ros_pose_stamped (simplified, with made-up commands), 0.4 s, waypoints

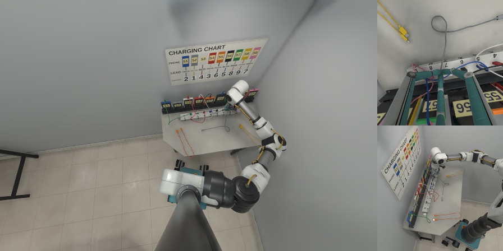R 609 -193 83, 4 0 -100, 37 93 2, 0, tips 0 -4 201, 6 5 200, -6 5 200. Base. Camera 39 4 1078, 35 8 -93, 20 -98 0
pose: {position: {x: 0.6090, y: -0.1933, z: 0.0834}, orientation: {x: 0.187, y: 0.982, z: 0.004, w: 0.019}}
gripper: {position: 0.0002}
thumb: {thumb_x: 0.0000, thumb_y: -0.0042, thumb_z: 0.2006}
index: {index_x: 0.0057, index_y: 0.0052, index_z: 0.1997}
middle: {middle_x: -0.0056, middle_y: 0.0050, middle_z: 0.2003}
base: {forward: 0.0000, left: 0.0000, turn_left: 0.000}

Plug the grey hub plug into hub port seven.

pose: {position: {x: 0.6081, y: -0.1901, z: 0.0799}, orientation: {x: 0.187, y: 0.982, z: 0.005, w: 0.018}}
gripper: {position: 0.0132}
thumb: {thumb_x: 0.0000, thumb_y: 0.0121, thumb_z: 0.1938}
index: {index_x: -0.0105, index_y: -0.0063, index_z: 0.1920}
middle: {middle_x: 0.0111, middle_y: -0.0066, middle_z: 0.1918}
base: {forward: 0.0000, left: 0.0001, turn_left: 0.000}
